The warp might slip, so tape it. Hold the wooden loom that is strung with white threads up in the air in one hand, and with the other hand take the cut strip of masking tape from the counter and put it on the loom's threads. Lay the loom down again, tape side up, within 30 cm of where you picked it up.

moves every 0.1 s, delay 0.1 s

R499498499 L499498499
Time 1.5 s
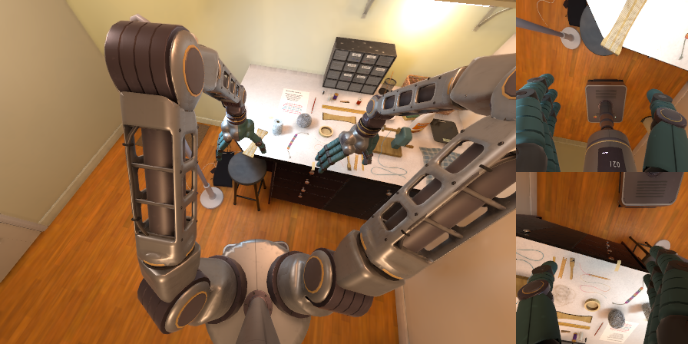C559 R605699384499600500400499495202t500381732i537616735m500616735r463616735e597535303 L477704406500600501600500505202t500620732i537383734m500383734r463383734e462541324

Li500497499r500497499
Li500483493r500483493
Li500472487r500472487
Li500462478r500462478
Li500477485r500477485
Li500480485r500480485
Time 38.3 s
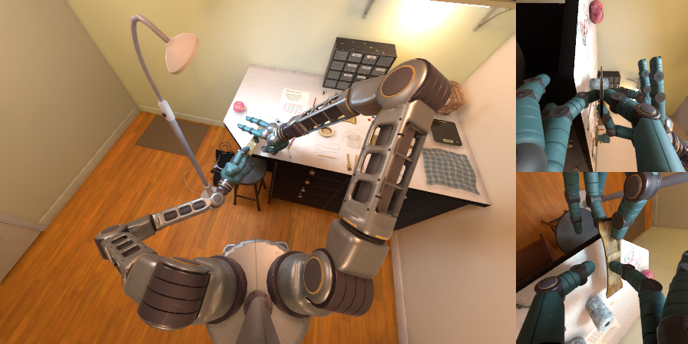C559 R504727434455582535434443549031t500469732i537665706m500528735r463664707e588569348 L482731426542500591500400500000t500514731i537376732m500487734r463376732e357698288

hold
hold
R505496497 L501500499
R513492493 L501504499500499500500
R521486487 L501509499
R527481481 L501512498500498500500
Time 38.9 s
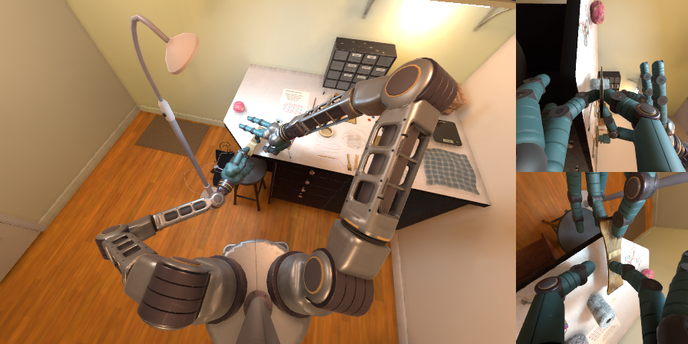C559 R508725432455582535434443549031t500469732i537665706m500528735r463664707e590568346 L482733426541500591499400500000t500514731i537376732m500487734r463376732e358698288

R526477477 L501514498500497500500
R523475474 L501515498500497500500
R520474472 L501515499500497500500
R519473471 L500515499500497500500
R517475472499499500500 L501513499
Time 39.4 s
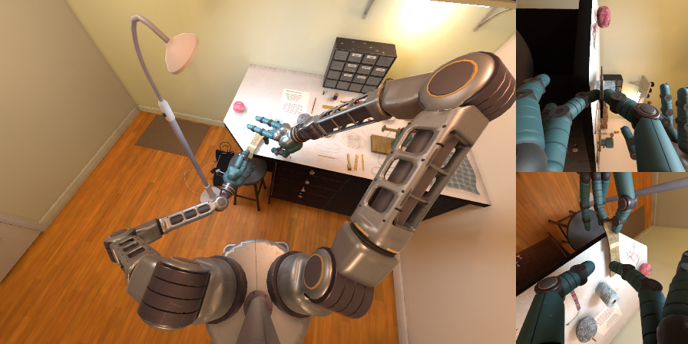C559 R519714420455582536434442549031t500469732i537665706m500528735r463664707e600558333 L482741426537500593499400500000t500514731i537376732m500487734r463376732e362705286

R515477475 L500510499
R512482481 L500507499e501499506
R509487486 L500504499e499493511
R505492491 L500502500e498491514
L500501500e498491513
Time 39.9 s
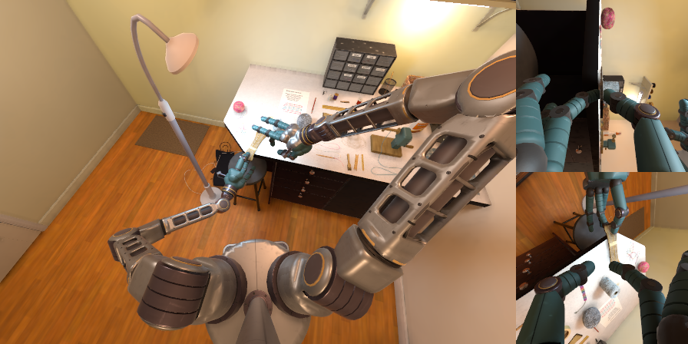C559 R526705410455582535434443549031t500469732i537665706m500528735r463664707e604548319 L482746426536499593499400500000t500514731i537376732m500487734r463376732e364707287

Le499493511
hold
hold
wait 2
L499498499
L498498499
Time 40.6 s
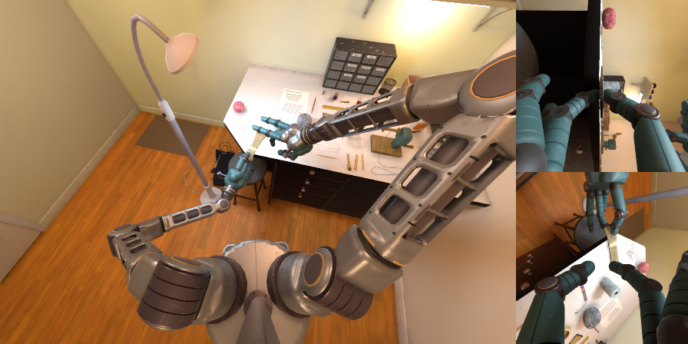C559 R526704410455582535434443549031t500469732i537665706m500528735r463664707e603547318 L482746426536500593499400500000t500514731i537376732m500487734r463376732e363704291

R499498498
hold
hold
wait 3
L500499499t500485493i500499500m500525488r500499500
Lt500497496i500486494m500511493r500486494
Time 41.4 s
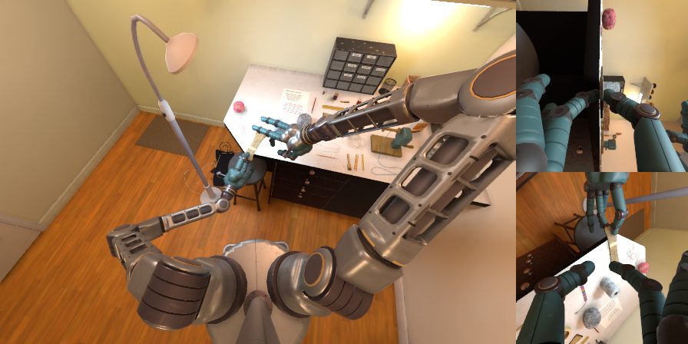C559 R526704410455582535434443549031t500469732i537665706m500528735r463664707e603547318 L482746426536500593499400500000t500514731i537376732m500487734r463376732e363704291

L500499499t500512500i500473485m500489499r500473485
Lt500517500i500471482m500478500r500471482
Lt500517501i500479486m500474502r500479486
L500499498t500519501i500483487m500482502r500483487
L498499494t500512501m500493501
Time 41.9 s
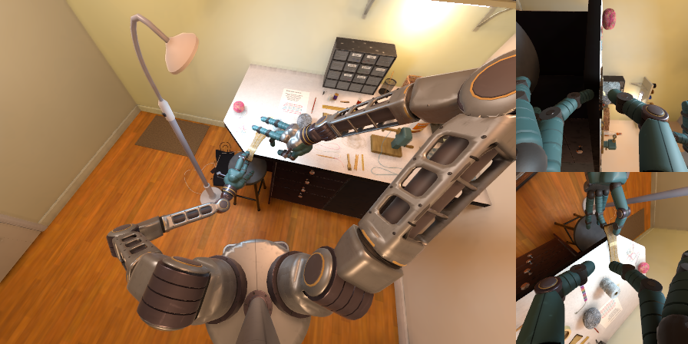C559 R526704410455582535434443549031t500469732i537665706m500528735r463664707e603547318 L482746426536500593499400500036t500530731i537343713m500466734r463343713e363704291

L495498489m500500501
R500498499 L492498484m500501500
L491498481
L491500480
L492502481
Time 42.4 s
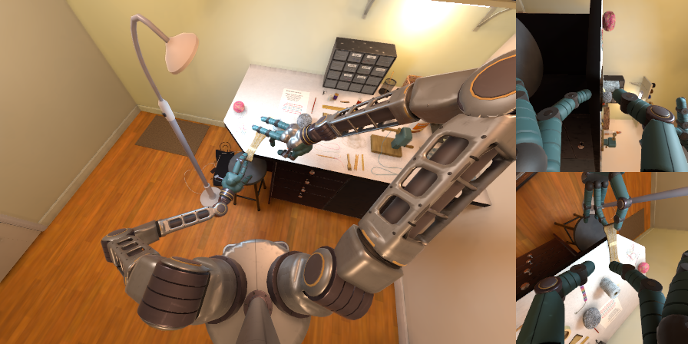C559 R526704410455582534434443549031t500469732i537665706m500528735r463664707e603547318 L478747419536500593500400500048t500539732i537337708m500463735r463337708e360703286

L494506485
L496510489
L499514494
L501515499
L503510504
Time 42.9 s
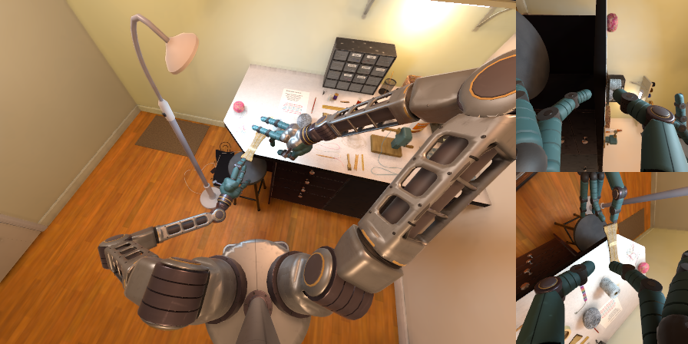C559 R526704410455582535434443549031t500469732i537665706m500528735r463664707e603547319 L476752414536500593499400500048t500539732i537337708m500463735r463337708e359704280

L504503507
L506498510
L506498513
L507498515
L507498515
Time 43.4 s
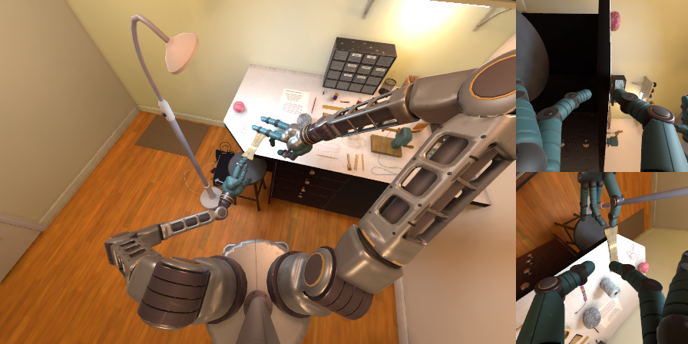C559 R526704410455582535434443549031t500469732i537665706m500528735r463664707e603547318 L478754419536499593499400499048t500539732i537337708m500463735r463337708e362706284

L508498515
L507498515
L508497514
L507498514
L507498514e507494523
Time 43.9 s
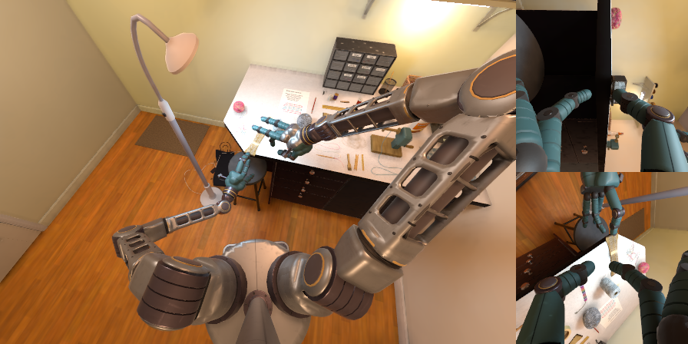C559 R526704410455582535434443549031t500469732i537665706m500528735r463664707e603547318 L483754427537499593499400499048t500539732i537337708m500463735r463337708e366708290

L507498515e506487531
L506498514e506489526
L505499512
L504498507
L503498505
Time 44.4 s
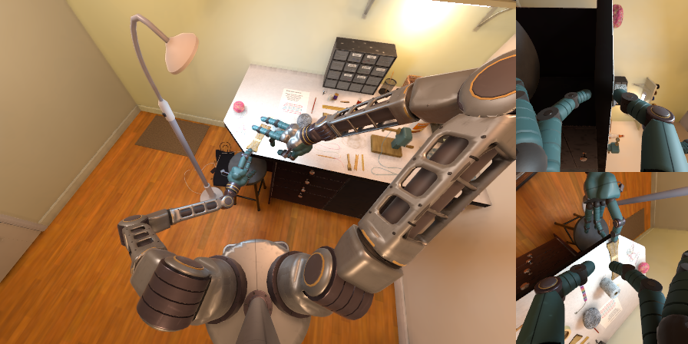C559 R526704410455582535434443549031t500469732i537665706m500528735r463664707e603547318 L486754434537499593499400499048t500540732i537337708m500463735r463337708e369704301

hold
hold
L500498499
hold
R501498498t500497500m500503500 L500498498t500503500m500497500
R506497492t500492500m500508500 L497498491t500508500m500491500
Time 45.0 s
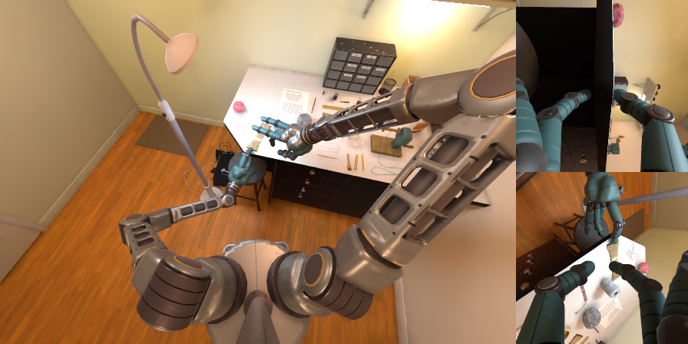C559 R526704410455582535434443549031t500469732i537665706m500528735r463664707e603547318 L486754435536500593499400500048t500540732i537337708m500463735r463337708e370704302

R511495483t500486500m500514500 L493497482t500513500m500487500
R518493474 L489496471
R523492468 L487495465
R525492466t500496500 L485495462
R525492466 L485494463
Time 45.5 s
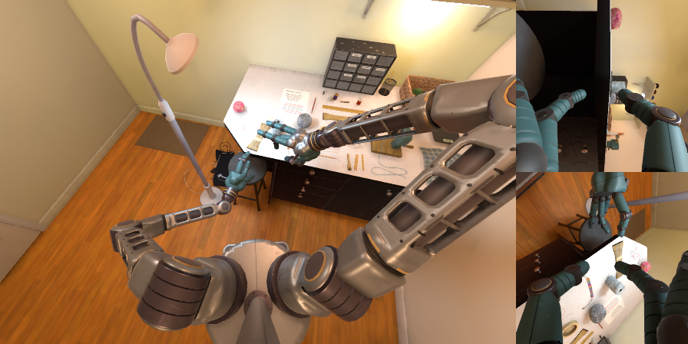C559 R534702399455582535434443549058t500456732i537665706m500542735r463664707e608545309 L481753424536500593500400501073t500552732i537337708m500450735r463337708e364703295

R523493469 L487493467501500500500
R520495473 L489493472
R515496479 L492493478
R510497486e499495491 L494496484
R505497492e496496498 L497497492
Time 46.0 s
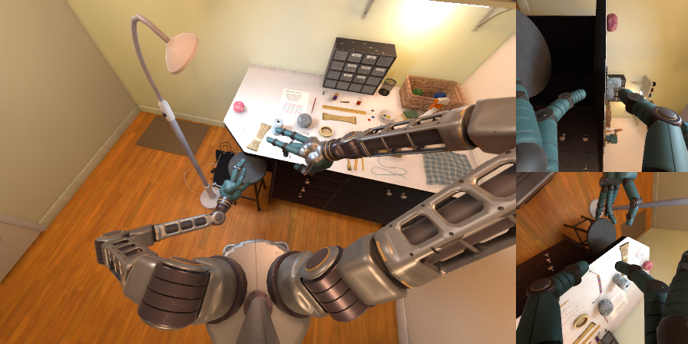C559 R544699386455582535434443549059t500455732i537665706m500542735r463664707e615541294 L476750409536501593500400501074t500553732i537337708m500450735r463337708e356699284

Re497498502
L500498500
hold
hold
hold
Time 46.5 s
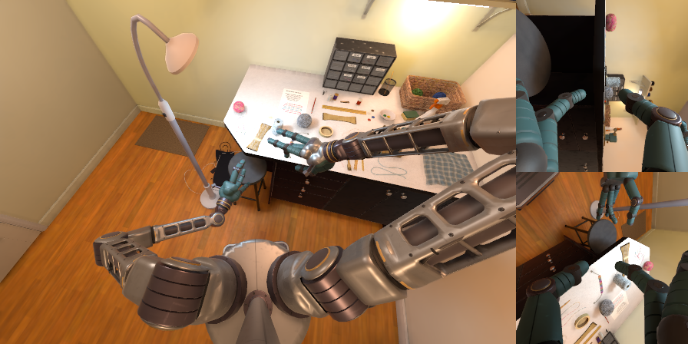C559 R545699385454582534434443549059t500455732i537665706m500542735r463664707e614540293 L475750408536500593500400500074t500553732i537337708m500450735r463337708e356699282

hold
hold
hold
hold
hold
